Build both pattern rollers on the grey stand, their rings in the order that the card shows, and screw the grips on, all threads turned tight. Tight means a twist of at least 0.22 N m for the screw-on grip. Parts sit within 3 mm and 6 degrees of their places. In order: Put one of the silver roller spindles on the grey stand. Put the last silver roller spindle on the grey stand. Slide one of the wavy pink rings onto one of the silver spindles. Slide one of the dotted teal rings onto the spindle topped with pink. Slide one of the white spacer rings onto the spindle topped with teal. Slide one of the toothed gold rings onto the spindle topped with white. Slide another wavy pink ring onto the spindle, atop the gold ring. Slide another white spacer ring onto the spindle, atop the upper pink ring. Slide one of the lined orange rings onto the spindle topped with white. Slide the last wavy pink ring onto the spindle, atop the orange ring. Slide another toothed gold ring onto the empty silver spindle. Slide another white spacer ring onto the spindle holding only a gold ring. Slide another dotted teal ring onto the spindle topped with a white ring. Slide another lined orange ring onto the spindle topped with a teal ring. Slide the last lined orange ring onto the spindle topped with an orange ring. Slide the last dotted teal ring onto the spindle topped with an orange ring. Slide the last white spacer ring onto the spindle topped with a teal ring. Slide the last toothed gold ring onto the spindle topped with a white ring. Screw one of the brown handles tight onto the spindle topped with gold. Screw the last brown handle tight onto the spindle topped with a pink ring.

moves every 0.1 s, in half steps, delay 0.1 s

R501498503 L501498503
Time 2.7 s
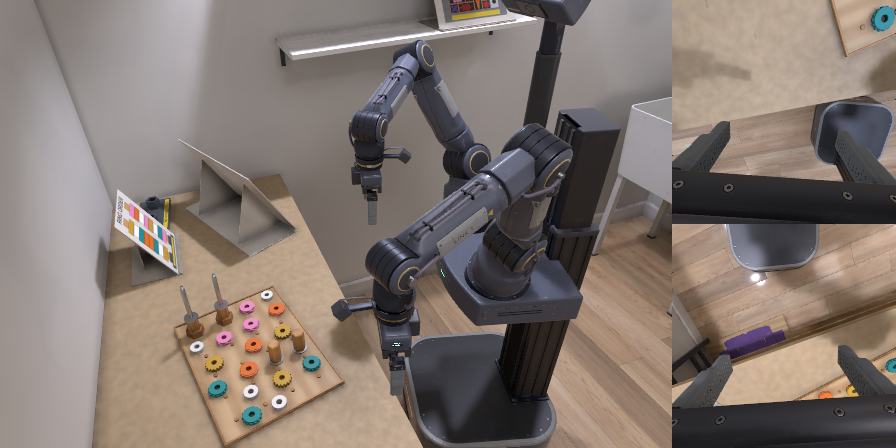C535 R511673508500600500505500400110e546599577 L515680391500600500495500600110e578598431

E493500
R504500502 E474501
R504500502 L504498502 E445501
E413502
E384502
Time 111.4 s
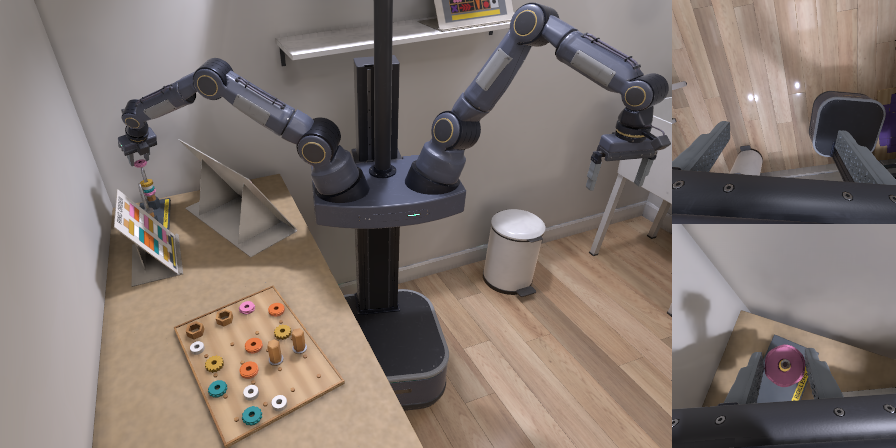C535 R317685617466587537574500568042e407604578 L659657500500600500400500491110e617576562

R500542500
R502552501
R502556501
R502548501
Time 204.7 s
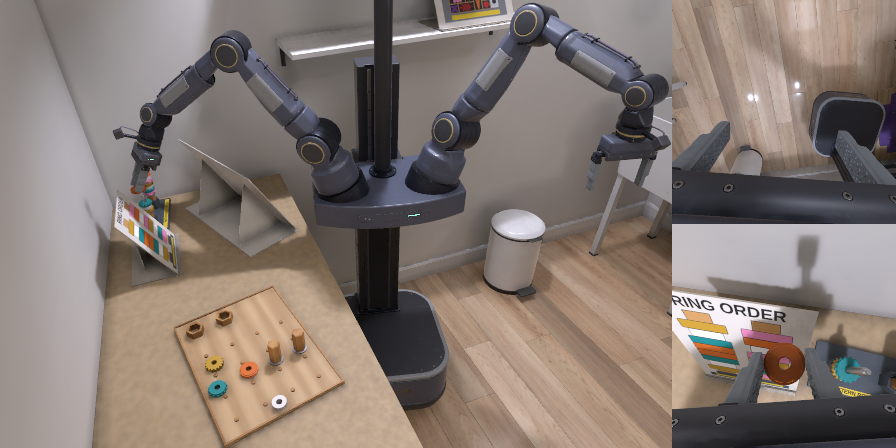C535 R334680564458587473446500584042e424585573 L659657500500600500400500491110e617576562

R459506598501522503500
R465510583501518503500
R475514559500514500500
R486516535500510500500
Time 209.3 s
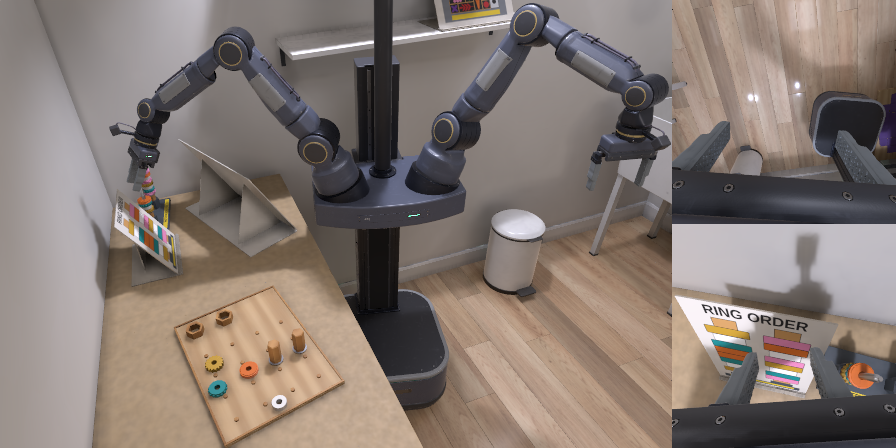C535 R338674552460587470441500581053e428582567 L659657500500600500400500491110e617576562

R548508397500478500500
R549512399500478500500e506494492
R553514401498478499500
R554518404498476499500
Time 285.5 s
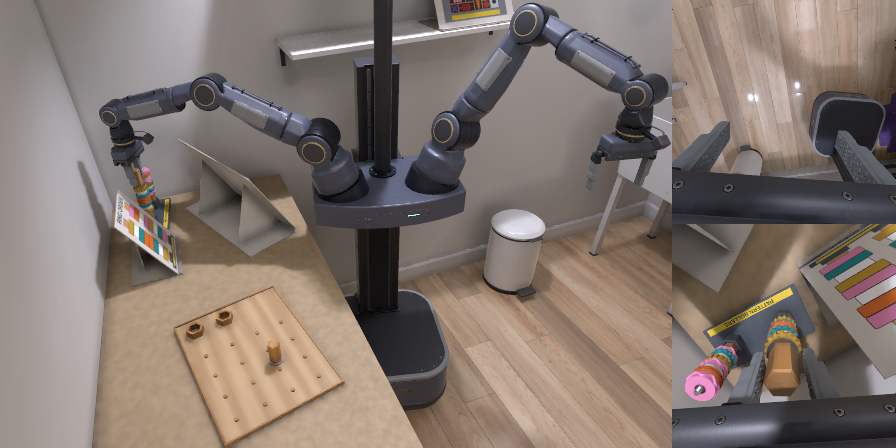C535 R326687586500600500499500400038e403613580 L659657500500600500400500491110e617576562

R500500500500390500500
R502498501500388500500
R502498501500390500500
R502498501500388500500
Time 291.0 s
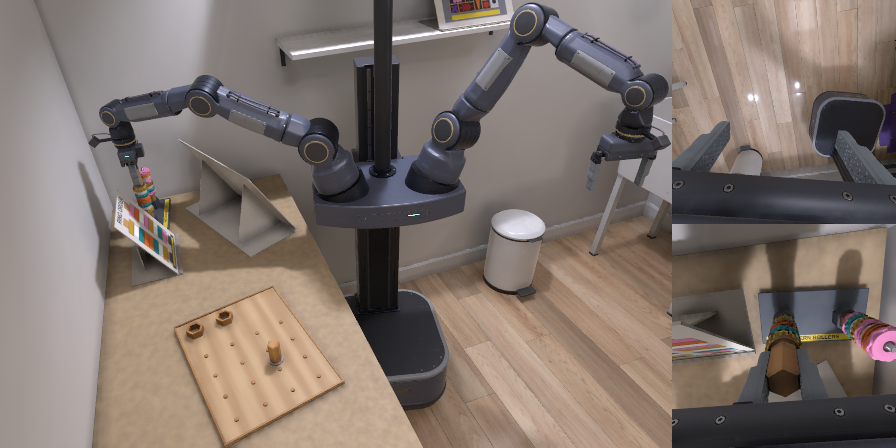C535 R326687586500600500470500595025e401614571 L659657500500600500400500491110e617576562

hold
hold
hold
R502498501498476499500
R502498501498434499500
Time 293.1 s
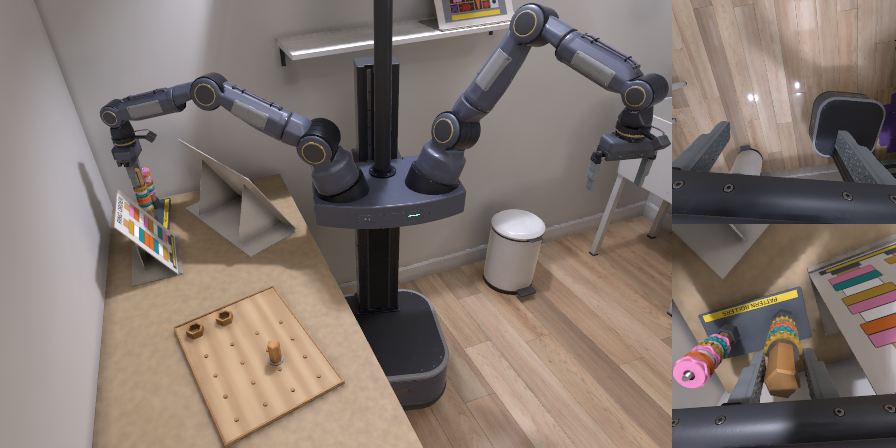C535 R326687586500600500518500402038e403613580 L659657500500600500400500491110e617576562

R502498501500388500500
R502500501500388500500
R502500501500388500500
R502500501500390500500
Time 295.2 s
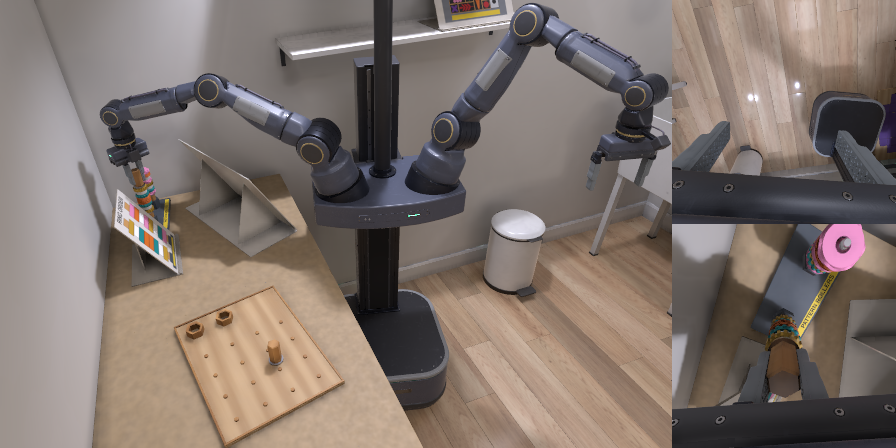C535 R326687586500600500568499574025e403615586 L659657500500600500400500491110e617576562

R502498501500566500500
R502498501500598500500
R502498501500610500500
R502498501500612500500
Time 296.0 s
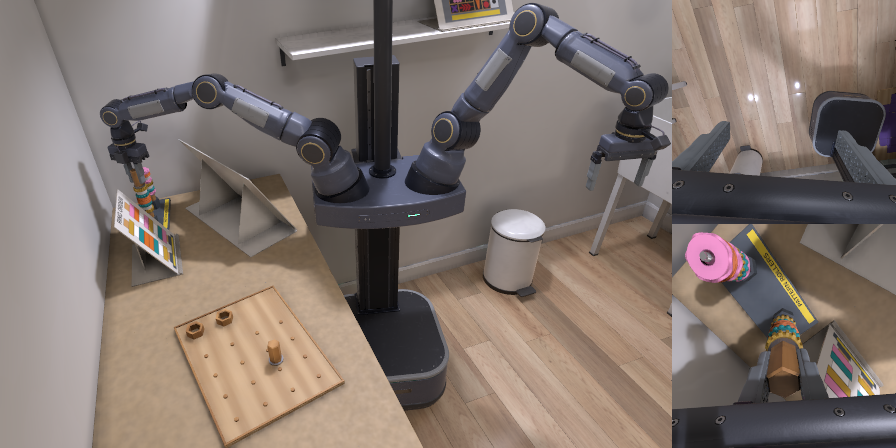C535 R326687586500600500593500462025e403614583 L659657500500600500400500491110e617576562

R502498501500612500500
R502498501500612500500
R502498501500612500500
R503498499500612500500
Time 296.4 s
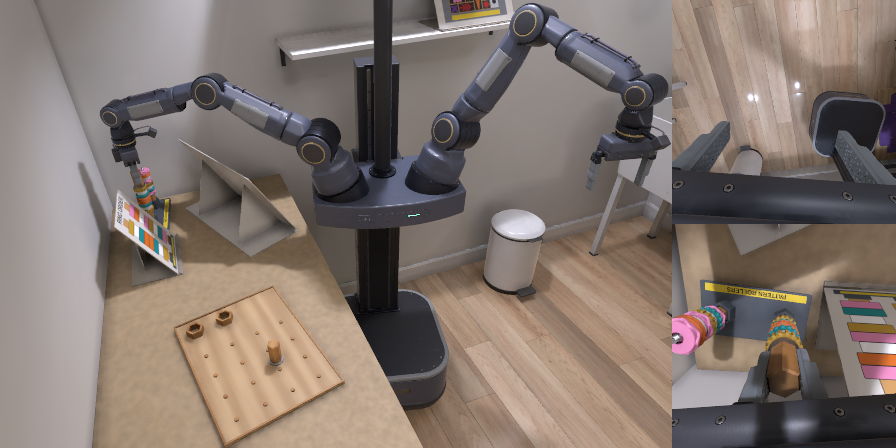C535 R326687586500600500538500407025e403613581 L659657500500600500400500491110e617576562

R503498499500612500500
R503498499498612499500
R502498501498612499500
R503498499498612499500e498502495
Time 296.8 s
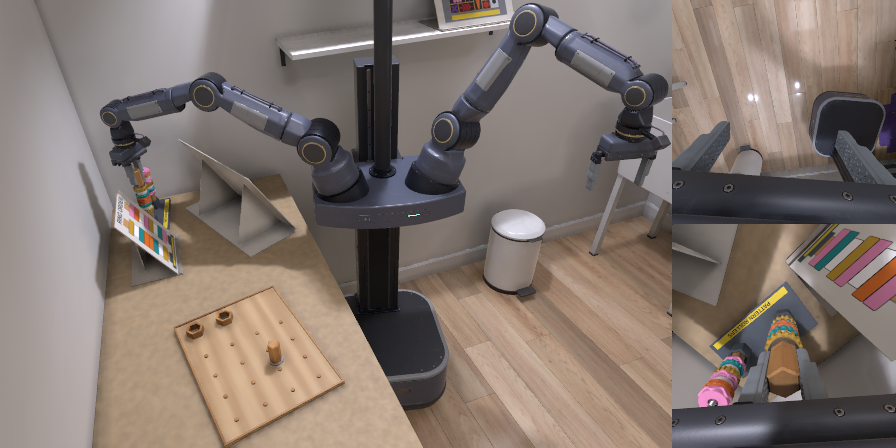C535 R326688587500600500459500409025e403613578 L659657500500600500400500491110e617576562

R503498499498612499500
R503498499498610499500
R503498499498612499500
R503498499500610500500
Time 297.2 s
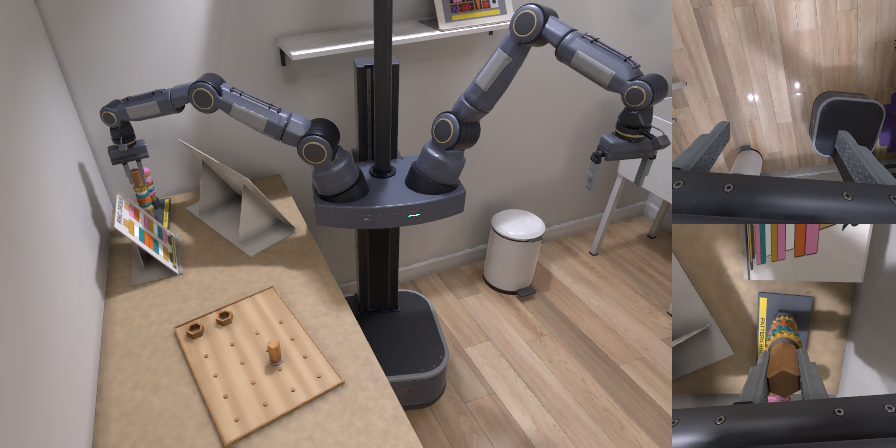C535 R326688587500600500406500467025e402613576 L659657500500600500400500491110e617576562

R503498499500610500500
R503498499500612500500
R502498501498612499500
R502498501498610499500e497504496
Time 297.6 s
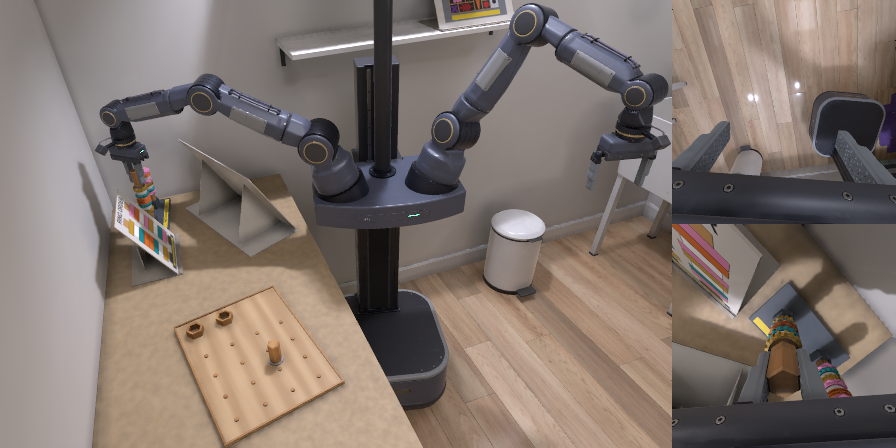C535 R326688586500600501411500545025e402613573 L659657500500600500400500491110e617576562

R503498499500610500500
R503498499500588500500
R503498499500544500500
hold
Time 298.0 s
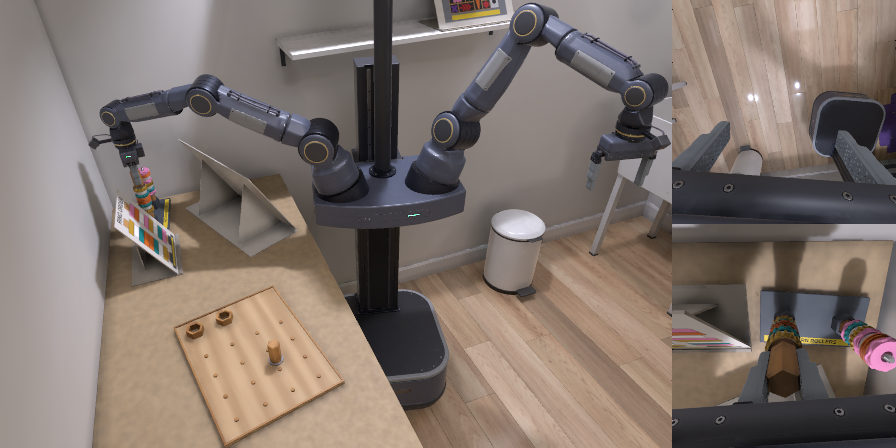C535 R326688586500600501465499594025e402613571 L659657500500600500400500491110e617576562

hold
R502498501498500499513
hold
hold
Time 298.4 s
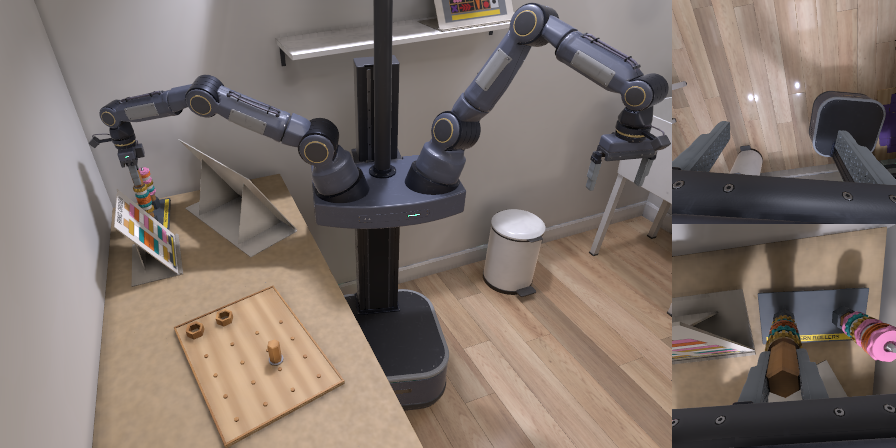C535 R326688586500600500470500595027e401613571 L659657500500600500400500491110e617576562

hold
R502498501500492500500
R502498501500456500500
R502498501500416500500
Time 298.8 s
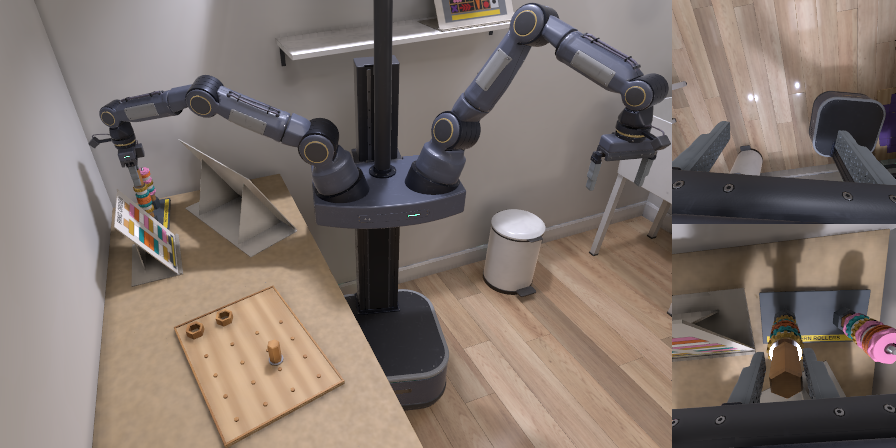C535 R326688586500600500465500594038e401614571 L659657500500600500400500491110e617576562

R501498503500394500500
R501498503500390500500
R502500501500390500500
R502500501500388500500
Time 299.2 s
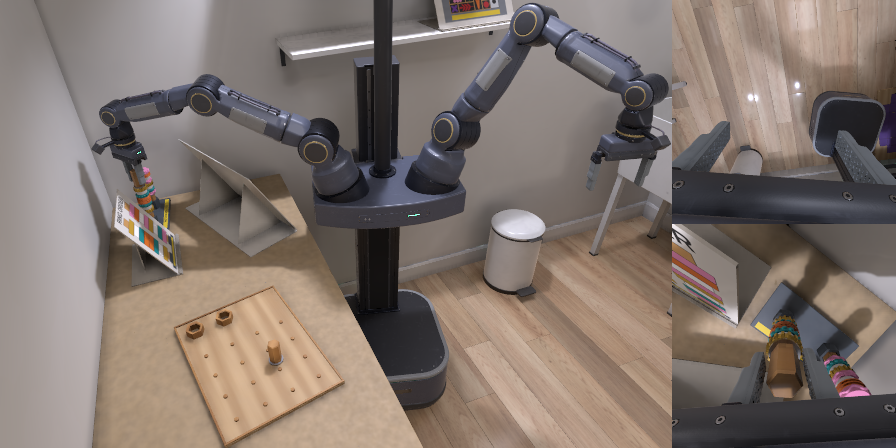C535 R326688586500600500410500545038e402614573 L659657500500600500400500491110e617576562

R502498501500388500500e503498520
R502498501498388499500
R502498501498388499500
R502498501500390500500
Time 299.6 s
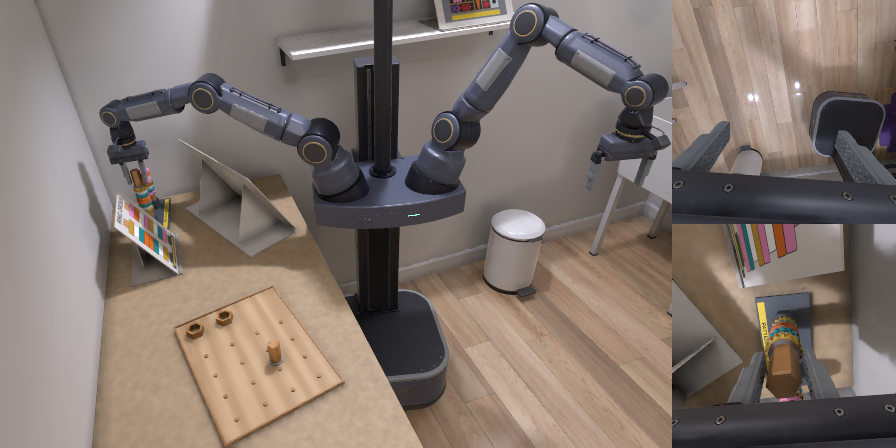C535 R326688586500600500406500465038e402613576 L659657500500600500400500491110e617576562

R502498501500390500500
R502498501500390500500
R502498501500388500500
R502498501500388500500
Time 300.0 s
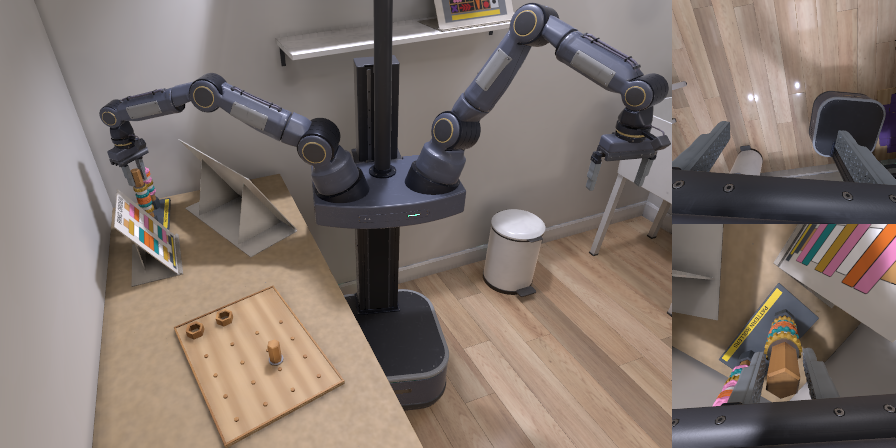C535 R326688586500600500459500409038e402613578 L659657500500600500400500491110e617576562

R502498501500388500500
R502500501500388500500
R502500501500390500500
R502498501498390499500
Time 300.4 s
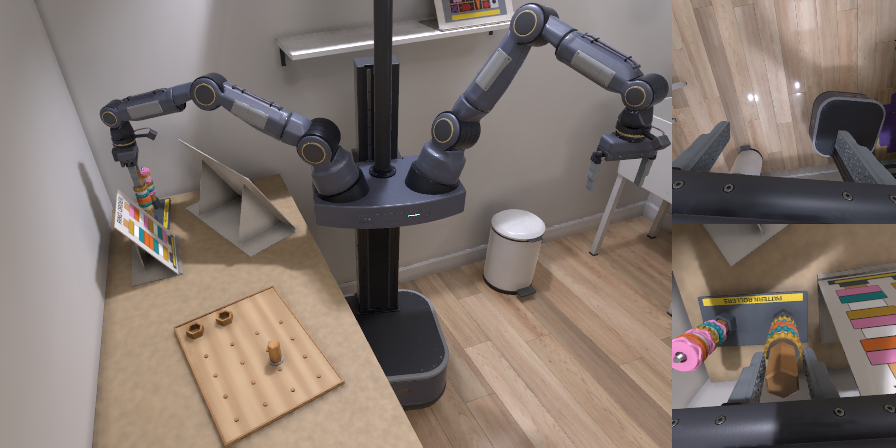C535 R326688586500600500539500408038e403613580 L659657500500600500400500491110e617576562

R502498501500390500500
R502500501500390500500e502504517
R502498501500388500500
R501498503500390500500
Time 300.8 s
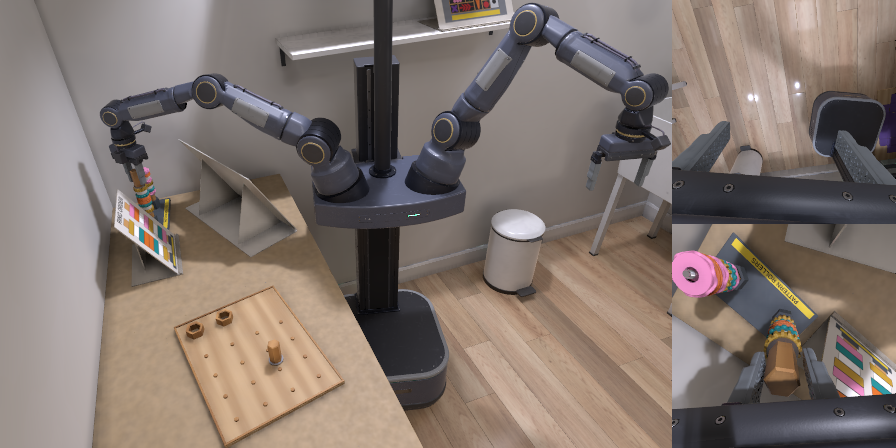C535 R326688586500600500593500463038e403614583 L659657500500600500400500491110e617576562

R499498502499388502500
R501498498500392500500
R502498501500388500500
R502498501500396500500
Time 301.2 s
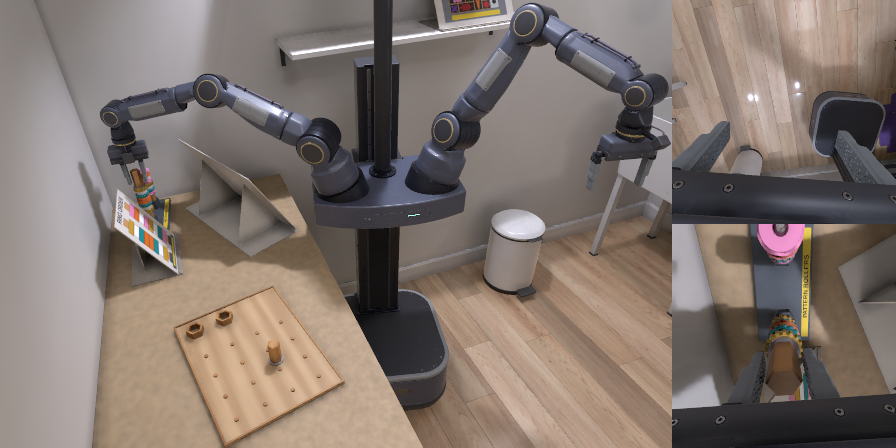C535 R326688586500600500591500542038e403615585 L659657500500600500400500491110e617576562

R502500501500434500500
hold
hold
R502498501499500502462
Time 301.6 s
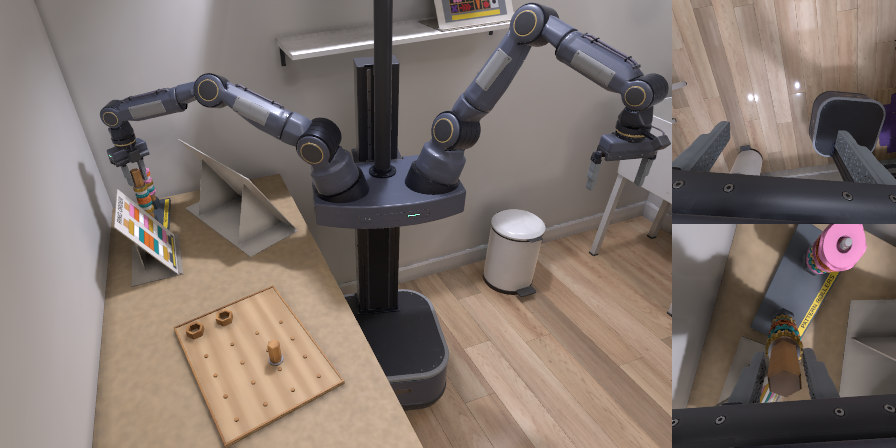C535 R326688586500600500567499574038e403615586 L659657500500600500400500491110e617576562

hold
hold
hold
hold
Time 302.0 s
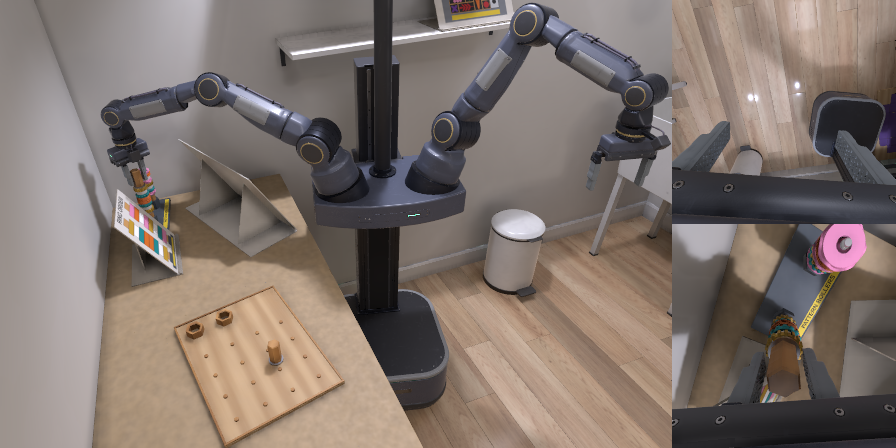C535 R326688586500600500567500574036e403615586 L659657500500600500400500491110e617576562

hold
hold
hold
R500498500500508500500
R500498500500544500500
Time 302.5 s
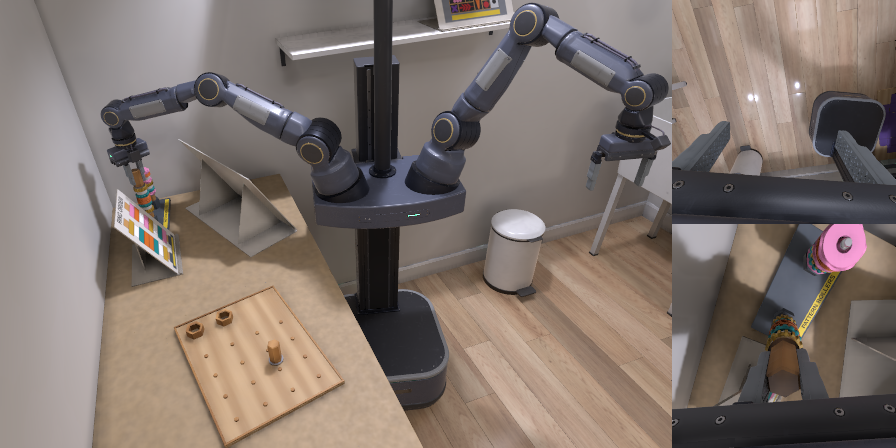C535 R326688586500600500568500574025e403615586 L659657500500600500400500491110e617576562

R502498501500582500500
R502498501500600500500
R502498501500604500500e497500494
R502498501500604500500
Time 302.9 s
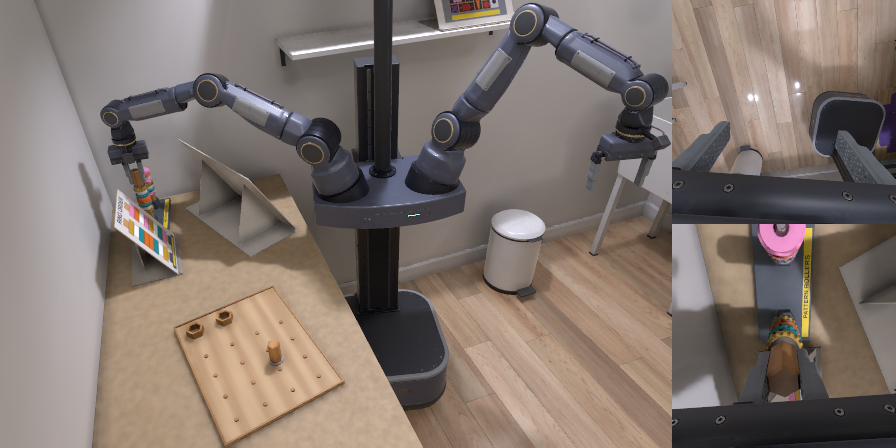C535 R326688586500600500597500524025e403614585 L659657500500600500400500491110e617576562

R502498501498606499500
R502498501498606499500
R503498499500604500500
R503498499500606500500
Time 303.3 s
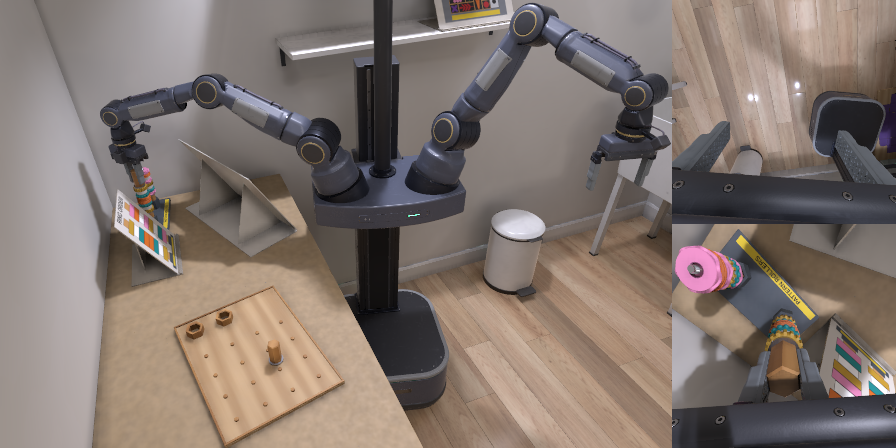C535 R326688586500600500587500450025e403614583 L659657500500600500400500491110e617576562

R502498501498606499500
R502498501498606499500
R503498499498604499500e498500495
R503498499500604500500
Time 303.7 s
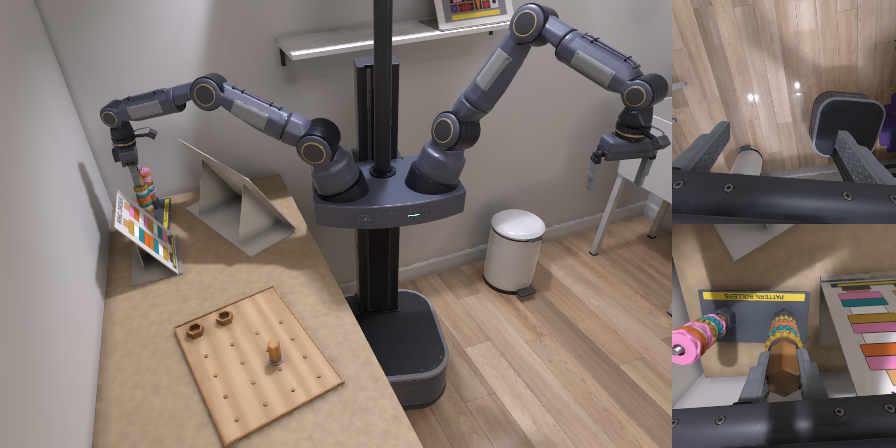C535 R326688587500600500527500404025e403614580 L659657500500600500400500491110e617576562

R503498499500604500500
R503498499498608499500
R503498499498608499500
R503498499498604499500
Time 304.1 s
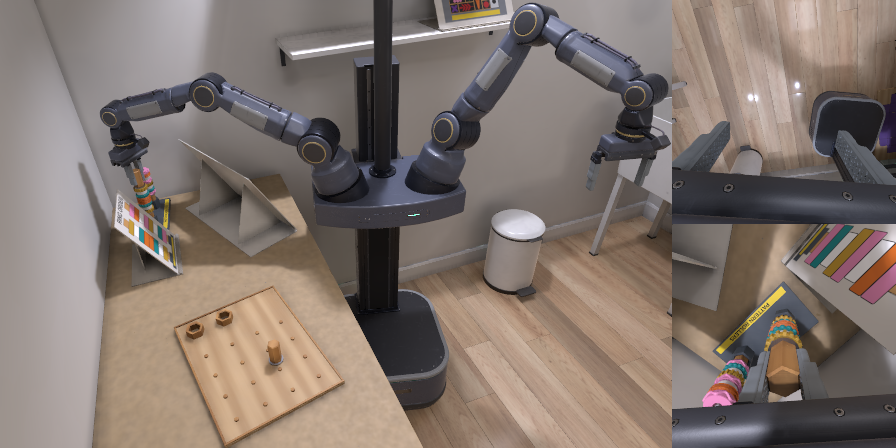C535 R326688587500600500453500412025e402613578 L659657500500600500400500491110e617576562

R503498499498606499500
R503498499498606499500
R503498499500606500500e499502497
R503498499500606500500
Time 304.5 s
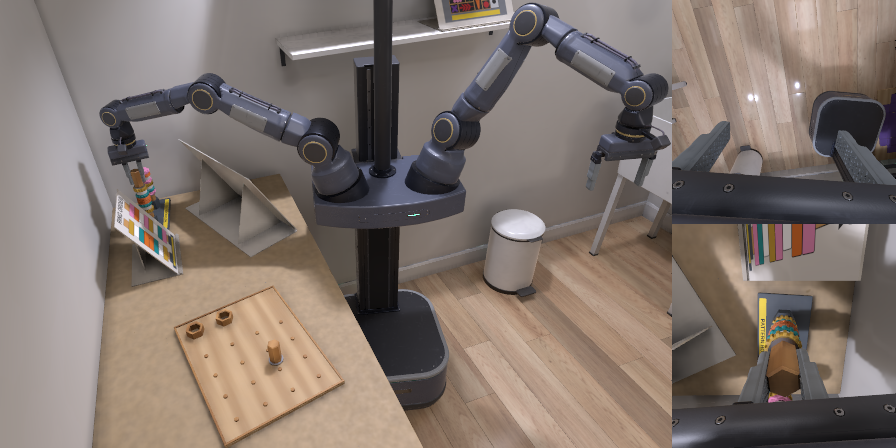C535 R326688586500600500405500469025e402613576 L659657500500600500400500491110e617576562

R502498501498606499500
R502498501498604499500
R503498499500604500500
R503498499500598500500
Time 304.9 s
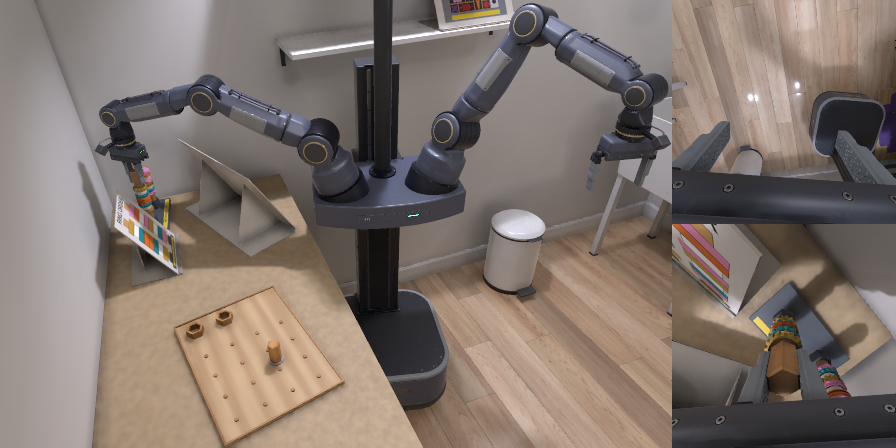C535 R326688587500600500410500544025e402614574 L659657500500600500400500491110e617576562

R503498499500588500500
R503498499500574500500
R503498499500562500500
R502498501500550500500
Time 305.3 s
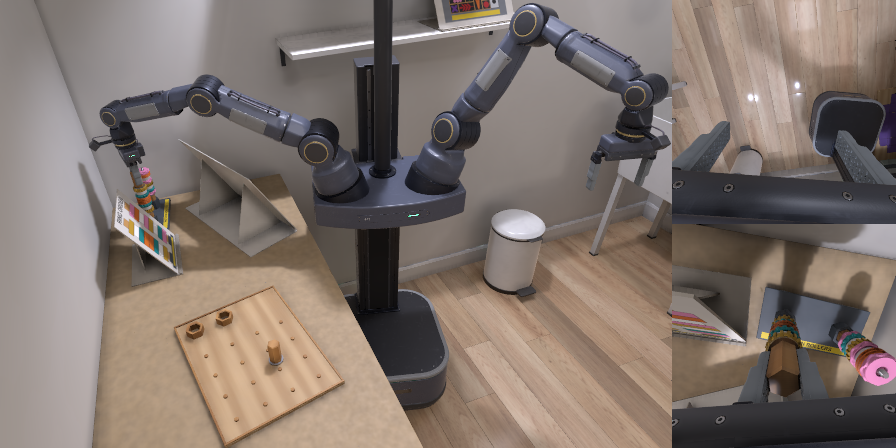C535 R326688586500600500450500586025e402614572 L659657500500600500400500491110e617576562

R502498501498538499500
R502498501498522499500
hold
R503498499500504500500
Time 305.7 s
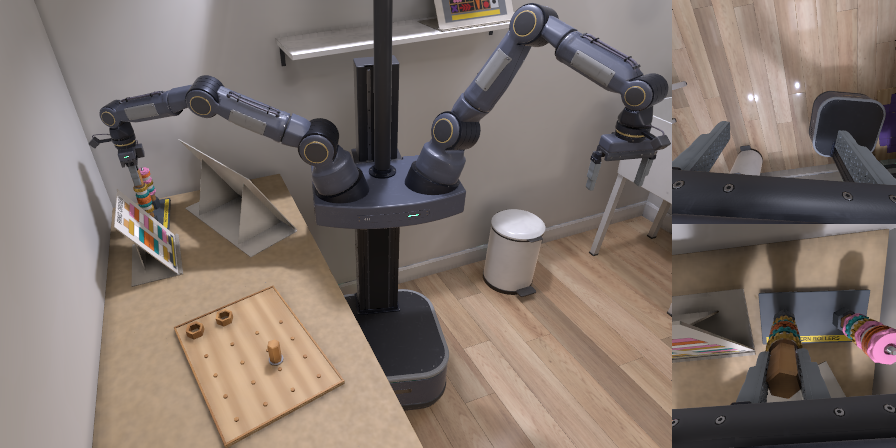C535 R326688586500600500469500595027e401614571 L659657500500600500400500491110e617576562

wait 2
R503498499500490500500
R504498500500480500517
R502498501500482500500
R502498501
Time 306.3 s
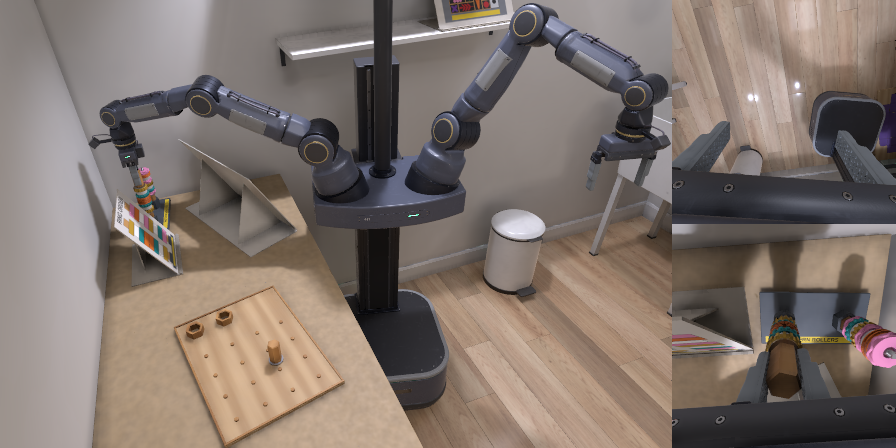C535 R326688586500600500463500593027e402614571 L659657500500600500400500491110e617576562

hold
hold
hold
R501496503
R501486503
